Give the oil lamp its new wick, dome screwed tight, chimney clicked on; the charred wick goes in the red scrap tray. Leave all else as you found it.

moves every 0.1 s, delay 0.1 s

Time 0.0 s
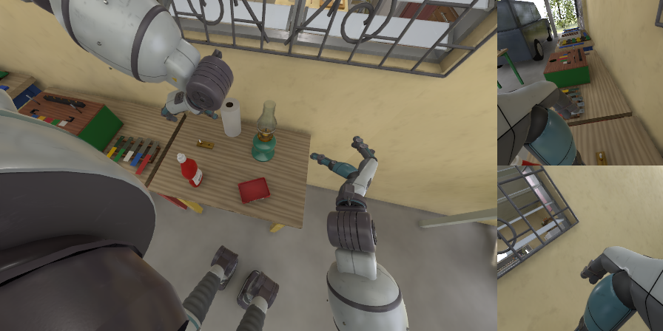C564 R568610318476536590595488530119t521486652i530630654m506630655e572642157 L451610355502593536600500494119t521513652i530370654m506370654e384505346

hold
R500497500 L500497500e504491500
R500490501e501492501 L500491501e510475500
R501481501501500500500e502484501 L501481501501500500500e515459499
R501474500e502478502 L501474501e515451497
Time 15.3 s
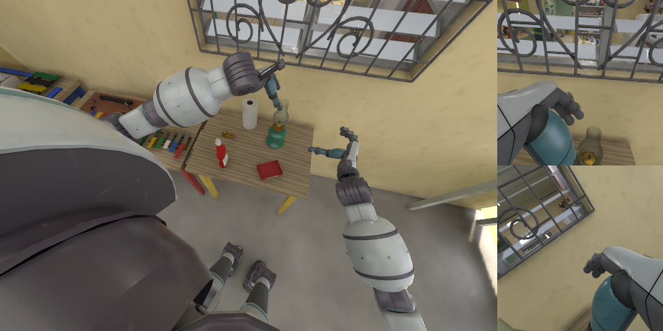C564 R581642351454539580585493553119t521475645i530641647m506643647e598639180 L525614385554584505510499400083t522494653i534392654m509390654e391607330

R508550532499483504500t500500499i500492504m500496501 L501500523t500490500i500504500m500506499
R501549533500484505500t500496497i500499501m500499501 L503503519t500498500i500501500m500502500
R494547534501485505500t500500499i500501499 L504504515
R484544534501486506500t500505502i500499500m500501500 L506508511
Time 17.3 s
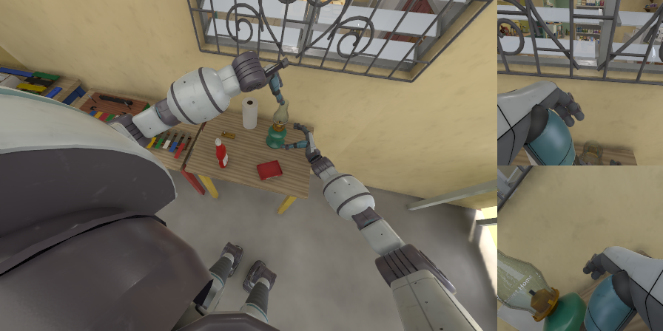C564 R552683389419526552554500584119t521477646i530640648m506640649e601630235 L530621396554584506510500400076t522490653i534394654m509393654e398610331

R473508518
R474508517
R477507514
R483506511
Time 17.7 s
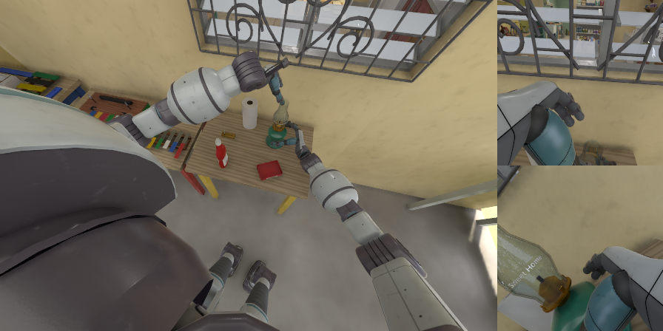C564 R542686396419526552554500584119t521477646i530640648m506640649e592633242 L530621396554584506510500400076t522490653i534394654m509393654e398610331

R491503506
hold
hold
hold
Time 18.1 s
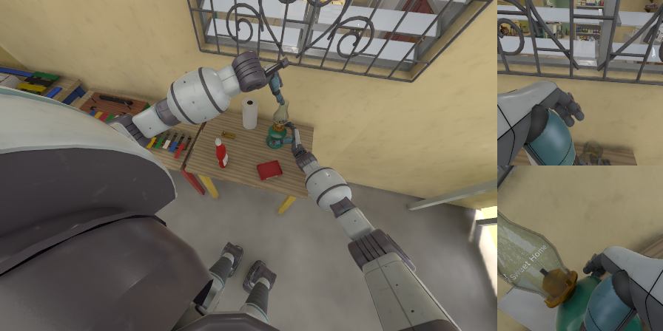C564 R540687398419526553554500584119t521477646i530640648m506640649e589633244 L530620396554584506510500400076t522490653i534394654m509393654e397610332

hold
R499500500t500504502i500497502m500497502 L501504500t500497500i500504500m500503500
Rt500507504i500493504m500493504 L503508500t500496500i500505500m500505500
Rt500510506i500490506m500490506 L504511500t500496500i500502500m500502500
Rt500510505i500490505m500489504 L504511501t500486499i499506500m500506499e502502499
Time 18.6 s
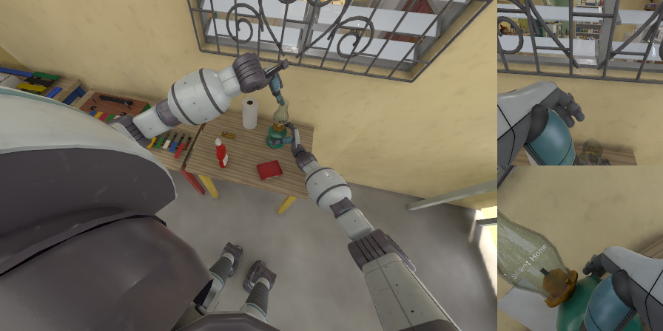C564 R540687398419526553554500584119t521480648i530637650m506637651e589633244 L530622396554584505510500400071t522488653i534397654m509396654e398611331

Rt500510503i500489503m500489502 L504512501t500499500i500501500m501500500
Rt500510501i500489501m500489500 L504512500m500501500
Rt500497499i500491500m500490500 L503512500
Rt500492498i500492500m500490500 L502511500
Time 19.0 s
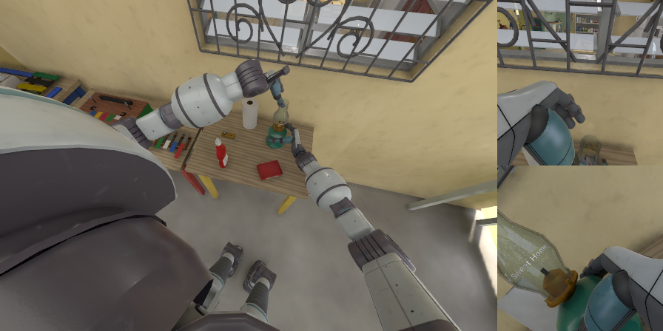C564 R540687398419526553554500584110t521492653i530622655m506623654e589633244 L532627396554584505510500400064t522483653i534400654m509398654e399612330

Rm500495500 L501512500
Ri500499500m500495500 L501512500
Rt501500500i500499500m500499500 L500510500
Rt500510503i500493501m500497500 L500507500
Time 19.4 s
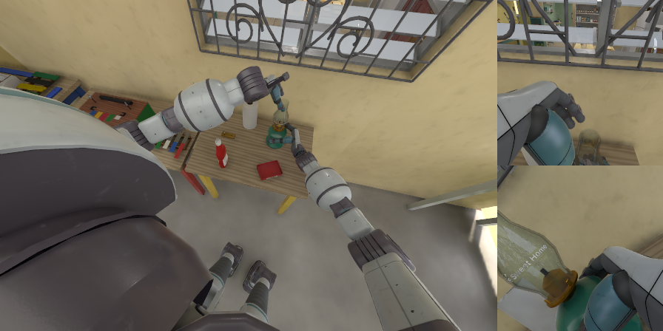C564 R540687398419526553554500584110t521484651i530617654m506614654e589633244 L532632396554584505510500400066t521485653i534399654m509399654e399615328

Rt500524505i500484501m500493500
Rt501537504i500475500m500488499 L500501500
Rt501537503i500473500m500487499
Rt501538503i500468498m500481498
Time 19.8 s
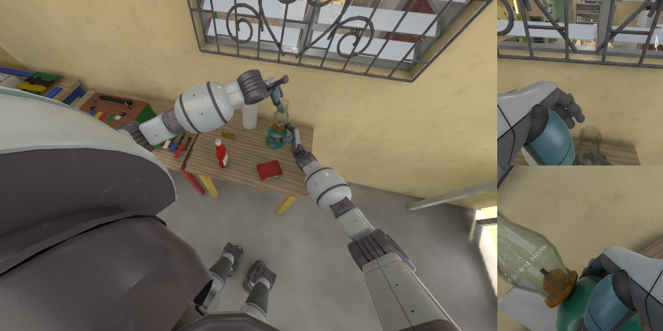C564 R540687398419526553554500584099t522494654i530615655m506613654e589633244 L532633396554584506510500400066t521485653i534399654m509399654e399615328

Rt500535503i499467498
L503503500t500496500i500504500m500503500
Rt500537503 L507507500t500495500i500505500m500505500
L510512500t500495500i500505500
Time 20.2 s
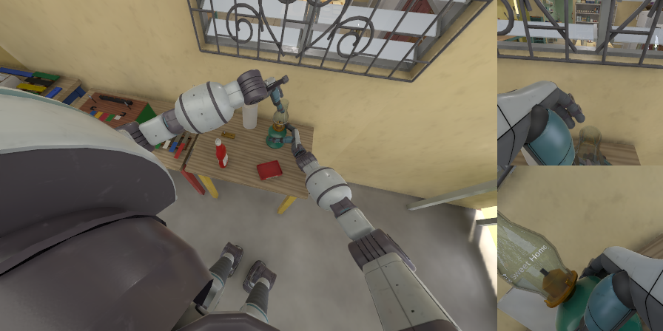C564 R540687398419526552554500584098t522494654i529614655m506612655e589633244 L533634396554584506510500400065t521485653i534400654m509399654e399615328

L511513501t500501500i500500501m501500500
L508511501t500492500i500504500m500503500e507504500
Lt499500500i500502500m500501500
L500501501t500498500i500503500
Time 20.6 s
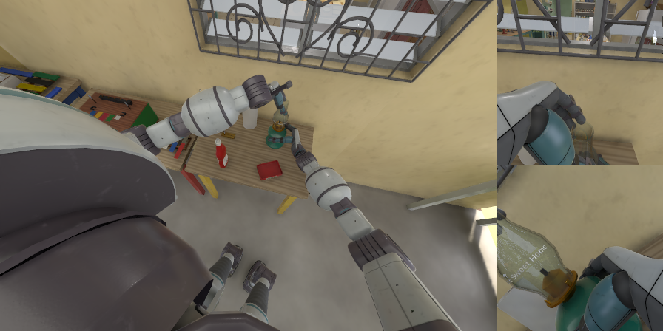C564 R540687398419526553554500584099t522494654i529614655m506612655e589633244 L537639397554584505510500400053t522478653i534405655m509404654e403618328

Li500500499m500501500
Li500500499
Lt500499500i500502500
Lt500496500i500506501m500504500
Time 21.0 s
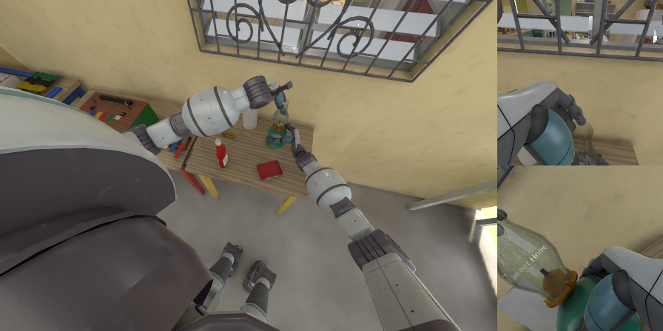C564 R540687398419526553554500584099t522494654i529614655m506612655e589633244 L537639397554584506510500400053t521479653i534406654m509405654e403618328

Lt500492500i500509500m500507500
Lt500490500i500511500m500510500
Lt500489500i500511500m500511500
Lt500502500i500498500m500511500
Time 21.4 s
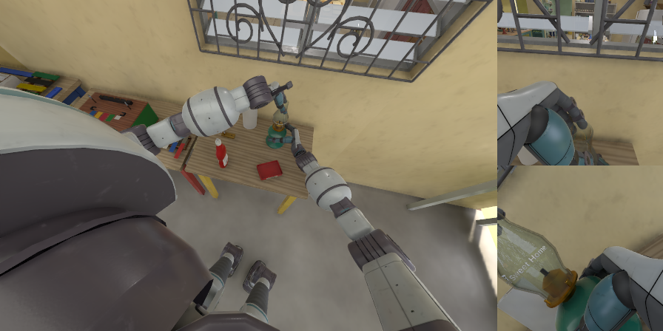C564 R540687398419526553554500584099t522494654i529614655m506612655e589633244 L537639397554584506510500400037t521471653i534415655m509413654e403618328

Lt501487497i499505498m500504498
Rt499537503i500468498 Lt503471491i498511496m500508495
Lt504460486i498518494m499513493
R501501499 L501500499t503464488i498518495m499515494
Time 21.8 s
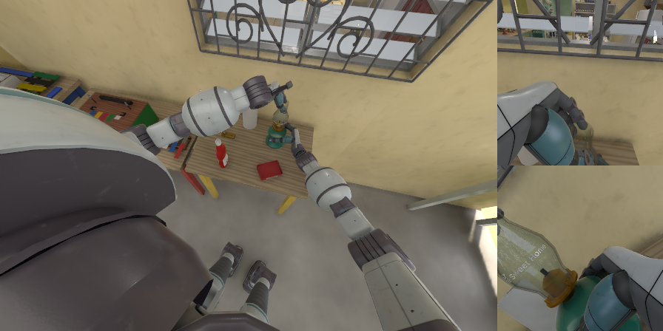C564 R540687398419526553554500584099t522494654i530614655m506612655e589633244 L537639397554584506510500400034t522469653i534416654m509415654e403618328

R501502499 L500497499t502470490i498517495m499515495
R500503499 L500495500t502475493i498514496m500512496
L500494500
L500493500
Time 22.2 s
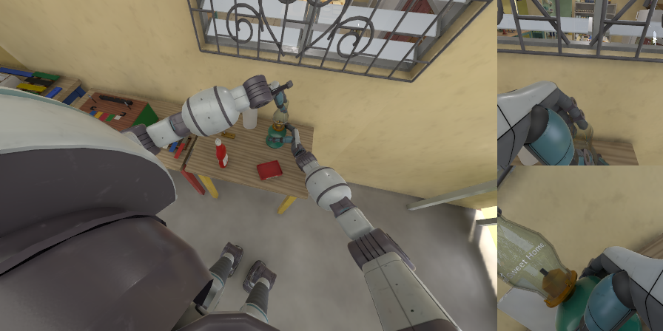C564 R540687398419526552554500584099t522494654i530614655m506612655e589633245 L537637397554584506510500400033t521469653i534416654m509414654e403618328

L500493500
L500492501
L500492500t503470491i497516496m499514496
L500489500t503467489i497518495m499516495
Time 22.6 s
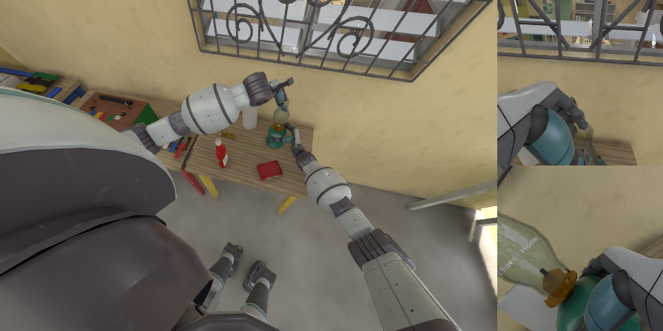C564 R540687398419526552554500584099t522494654i530614655m506612655e589633245 L537635397554584505510500400033t521469653i534416654m509415654e404617329

R500502498 L500487500t504463487i497520494m499517494
L500485501
R500501498t497536503 L500485500
L500485500
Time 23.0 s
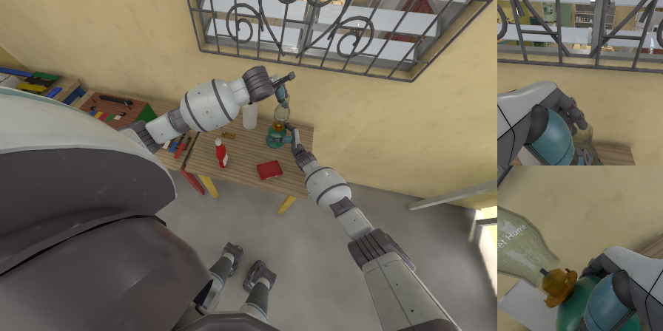C564 R540687398419526552554500584099t522494654i530614655m506612655e589633244 L537630397554584506510500400033t521469653i534416654m509415654e404616330

L500486500e501493507
L500488500
L500491500
L500496499
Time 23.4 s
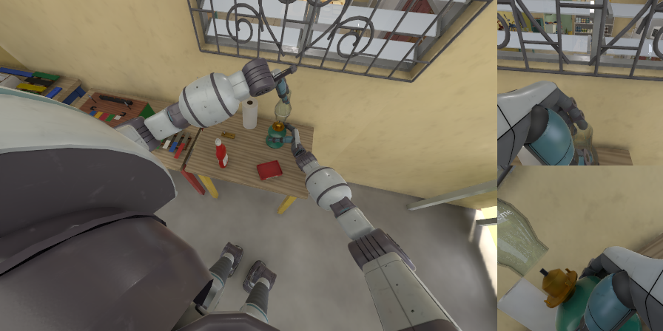C564 R540687398419526552554500584099t521494654i530614655m506612655e589633244 L537625397554584506510500400033t521469653i534416654m509415654e404614332

L500498500
hold
hold
L489497494500499500500
L476494487
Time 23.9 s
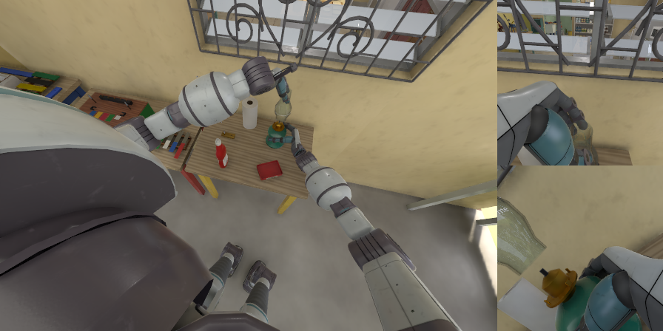C564 R540687398419526552554500584099t521494654i530614655m506612655e589633244 L537624397554584506510500400033t521469653i534416654m509415654e404614332

L462494480499497501500
L455497477499496501500e456484485
L454509476499496501500e453484480
R500501499 L457521477499496501500e455486476
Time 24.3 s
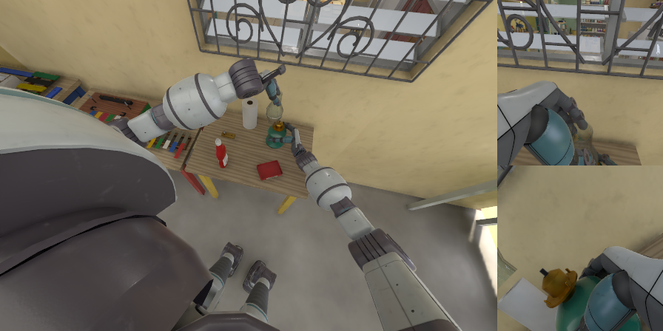C564 R540687398419526552554500584099t521494654i530614655m506612655e589633244 L524622390553584507513500401033t521469653i534416654m509415654e392610328

L465536481498495501500e465494473
L474543485499495501500e475500474
L482550490499495501500e486508476
L487554492499495501500e493514477
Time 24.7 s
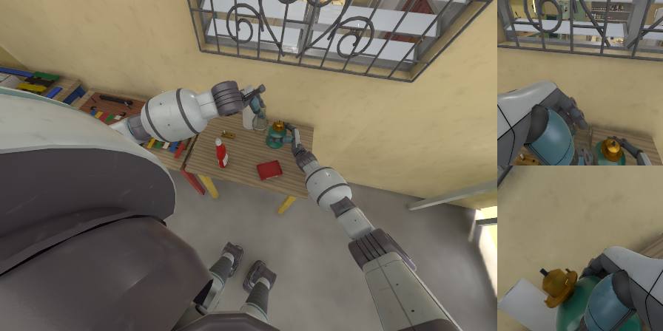C564 R540687398419526552554500584099t521494654i530614655m506612655e589633245 L509635383552585510520499402033t521469653i534416654m509415654e377607318

L492554495499496501500e500518478
L495553496499496501500e504520480
L497547498e506518483
L499540498500498500500e506515486
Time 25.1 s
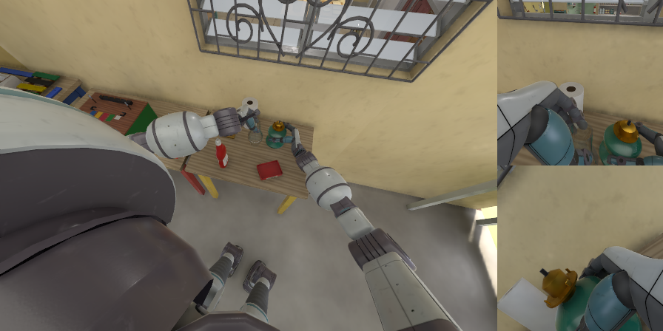C564 R540687398419526552554500584099t521494654i530614655m506612655e589633244 L505656380550586511525498403033t521469653i534416654m509415654e376613309

L500528500e505511490
L500522499500499500500e504508493
L500512500
hold
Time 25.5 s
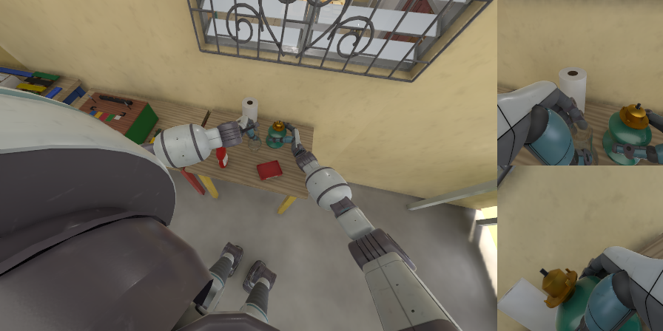C564 R540687398419526552554500584099t521494654i530614655m506612655e589633244 L505670380550586512527498404033t521469653i534416654m509415654e378618304

hold
hold
L500501500
L500503500
L500505500
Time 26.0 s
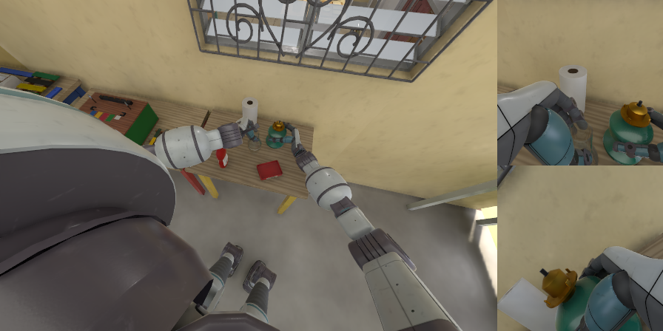C564 R540687398419526552554500584099t521494654i530614655m506612655e589633244 L505671380550586512527498404033t521469653i534416654m509415654e378619304

Rt499535503m501482498 L499505500
L499505500
R500500500500500500500 L500500500
hold
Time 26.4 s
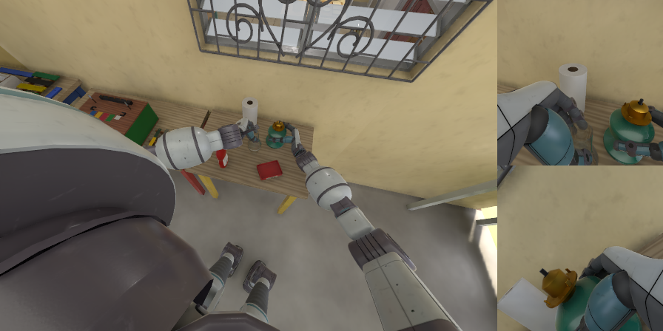C564 R540687398419526552554500584099t521494654i530614655m506612655e589633244 L505673380550586512527498404033t522469653i534417654m509415654e378619303

hold
hold
hold
hold
L499500499500499500500t503469490i498517495m499515494
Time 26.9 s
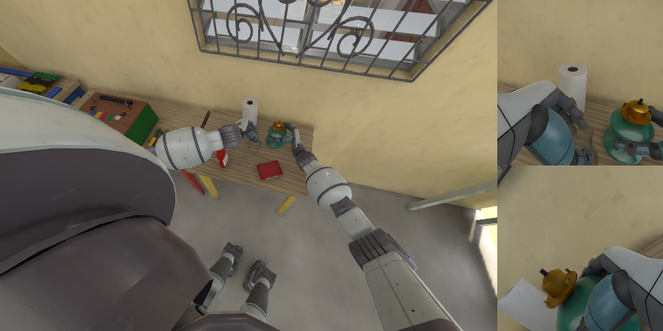C564 R540687398419526552554501584098t521494654i530614655m506612655e589633244 L505672380550586512527498404033t522469653i534416654m509415654e378619303

L499500499500498500500t501487497i499507498m500506498
L500500499500498500500t500501500i500499500m501500500
Lm500499500
L500499500i500499500
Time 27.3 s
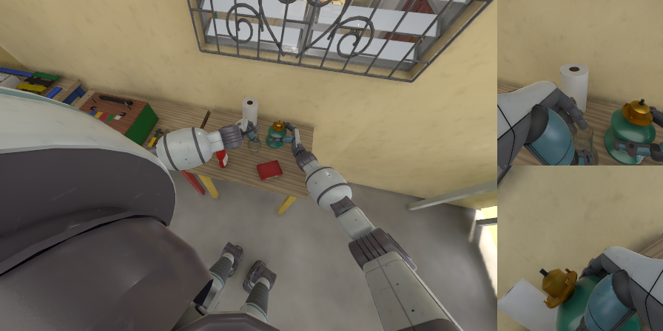C564 R540687398419526552554501584098t521494654i530614655m506612655e589633245 L505672380550586513529498404036t522471653i534415654m510414654e379620303

L499497500t500499500i500499500m500499500
Rt500535503i499468498 L496490499t500501500i500498500m500498500
L493482498t500506500i500494500m500494500
L490476497t500509500i499491500m500490500
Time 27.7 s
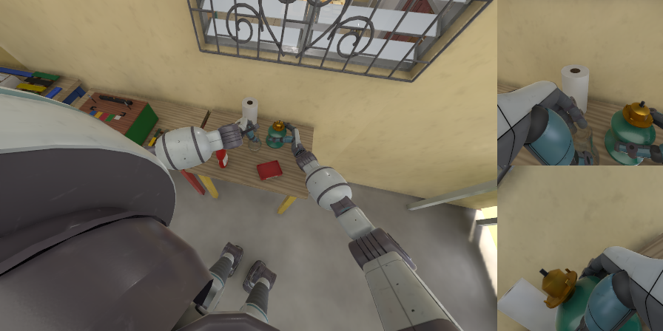C564 R540687398419526552554501584098t521494654i530614655m506612655e589633244 L504670380550586513530498405040t522472653i534413655m509412654e378620303

L489474497i499492500e486482507
L491473498502504502500t500504500i500495500m500496500
L495472500505510504500t500501500
L504476504509520508500m500501500
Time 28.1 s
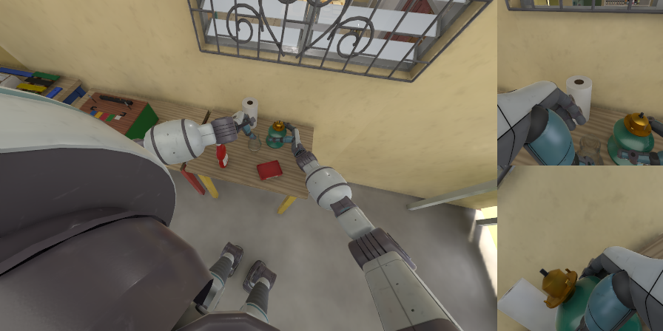C564 R540687398419526552554500584098t521494654i530614655m506612655e589633245 L500658379548587513524502403057t521481653i534404655m509403654e371610307

L514478508512528510500
L520484511514533511500e495467531
Rt501534503 L522488511514535512500e498466532
L522492511513536512500e502466533
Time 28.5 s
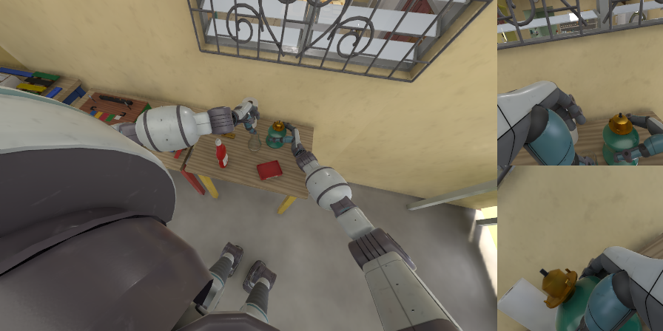C564 R540687398419526552554500584098t521494654i530614655m506612655e589633244 L505651382541591511487518402057t521481653i534404655m509404654e369601315

L522492511512537511500
L520495509510535509500
L518495509508532508500
L516497508507530508500
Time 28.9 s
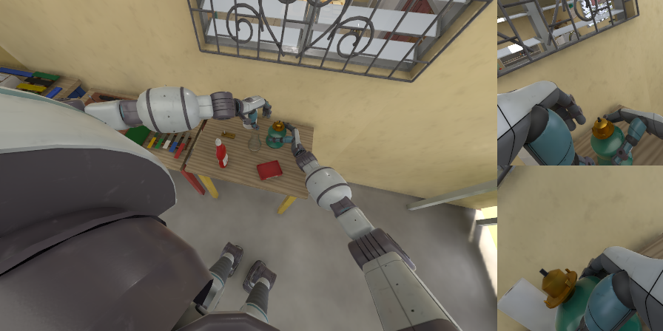C564 R540687398419526552554500584098t521494654i530614655m506611655e589633244 L513649386530595509440526424057t521481653i534404655m509404654e371589327

L516497508506529508500
L515498508505528507500
L515498509504527507500
L515499509504526507500
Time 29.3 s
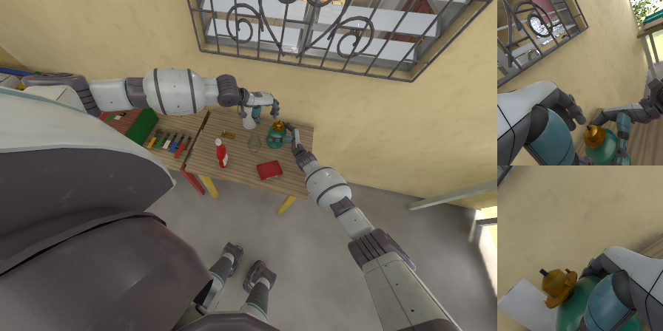C564 R540687398419526552554500584098t521494654i530614655m506611655e589633244 L520648389521598506411522460057t521481653i534404655m509404654e379577341

L516499508503526507500
L517500508503528507500
L518500509502530507500
L521502509502532508500
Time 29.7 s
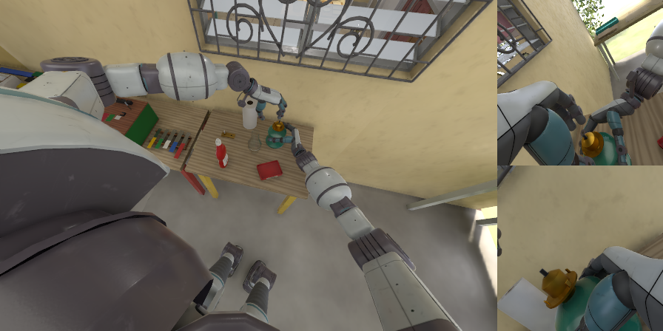C564 R540687398419526552554500584098t521494654i530613655m506611655e589633245 L525648392515599505401515492057t521481653i534404655m509404654e387575348

L523503510501535508500
L525507511501537509500
L524512511500537508500
L520517508500531507500
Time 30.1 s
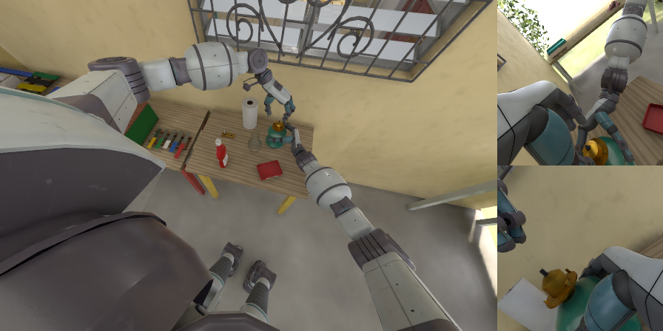C564 R540687398419526552554500584098t521494654i530613655m506611655e589633244 L533650396505600501408504540057t521481653i534404655m509404654e408579356

L511519505499519505500
L504517502500509503500
hold
L500503499
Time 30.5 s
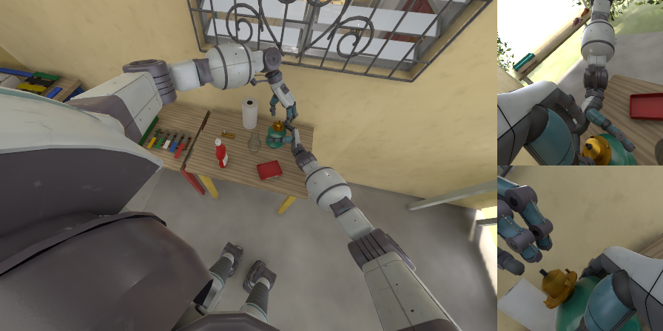C564 R540687398419526552554500584098t521493653i530613655m506611655e589633244 L537657397501600500421501562056t521481653i534404655m509404654e427583360

hold
hold
hold
L500507500t500499500i500501500m500501500e502499501
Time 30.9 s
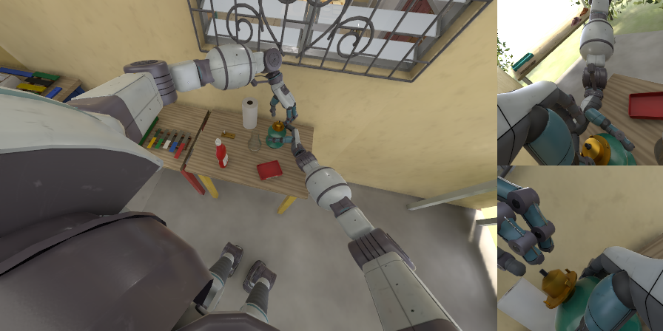C564 R540687398419526552554500584098t521493653i530613655m506611655e589633244 L537657397500600500421500561056t521481653i534404655m509404654e426583360

L501515500t500495500i500505500m500504500
L502521499500500501500m500505500
L502522499t500495500i500505500m500505500
L502518499i500501500m500501500
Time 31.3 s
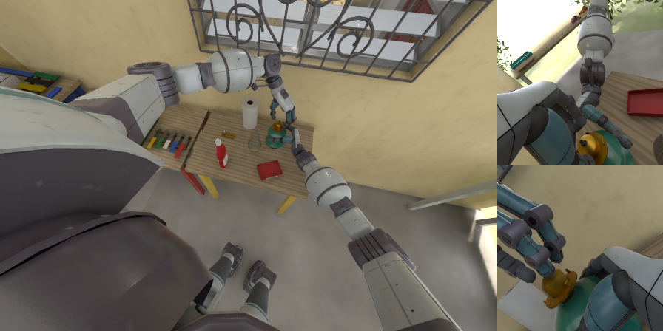C564 R540687398419526552554500584098t521493653i530613655m506611655e589633244 L538663397499600500421500561048t521477653i534408655m509408654e428585359

L500514499t501489498i499506499m500505499
Rt501534504m500484499 L500508499t500499500i500501500m500501500
Lt500495500i500503500m500503500
Lt500503501i500498501m500499501
